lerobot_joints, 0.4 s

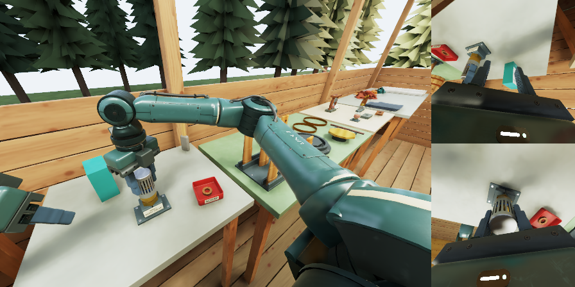R joints 100 24 -86 93 99 -97 -140, 457 -62 905, 0 0 -100, 50 -86 0, 45. L joints 117 48 -94 127 93 -71 47, 406 100 956, 40 -28 -88, 57 82 0, 53. Torso joints 246. Base. Camera 104 -52 1199, 71 -50 -50, -57 -82 0
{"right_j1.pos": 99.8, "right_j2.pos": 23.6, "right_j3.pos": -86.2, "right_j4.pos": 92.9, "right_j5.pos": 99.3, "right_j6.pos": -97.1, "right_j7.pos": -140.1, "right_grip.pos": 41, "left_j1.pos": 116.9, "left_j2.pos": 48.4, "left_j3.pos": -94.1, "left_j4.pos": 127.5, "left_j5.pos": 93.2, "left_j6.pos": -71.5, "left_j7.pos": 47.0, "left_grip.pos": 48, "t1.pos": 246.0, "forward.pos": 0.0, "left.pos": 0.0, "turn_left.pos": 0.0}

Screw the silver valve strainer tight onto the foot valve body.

{"right_j1.pos": 99.8, "right_j2.pos": 23.3, "right_j3.pos": -86.3, "right_j4.pos": 92.2, "right_j5.pos": 99.8, "right_j6.pos": -97.4, "right_j7.pos": -134.0, "right_grip.pos": 32, "left_j1.pos": 116.8, "left_j2.pos": 48.5, "left_j3.pos": -94.1, "left_j4.pos": 127.5, "left_j5.pos": 93.2, "left_j6.pos": -71.5, "left_j7.pos": 47.0, "left_grip.pos": 48, "t1.pos": 246.0, "forward.pos": -0.1, "left.pos": 0.1, "turn_left.pos": 0.0}
